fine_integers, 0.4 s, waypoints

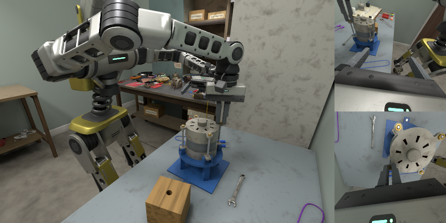R 537 -29 187, 0 0 -100, -98 -21 0, 9. L 374 194 198, -18 -92 -35, -98 19 0, 110. Base. Camera 592 -540 426, -41 83 -39, 90 43 -2
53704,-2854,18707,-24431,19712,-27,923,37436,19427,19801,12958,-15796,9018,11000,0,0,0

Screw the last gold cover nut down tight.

53593,-2716,19052,-24519,19606,-32,2423,37431,19436,19786,12957,-15797,9017,11000,8,-7,-2
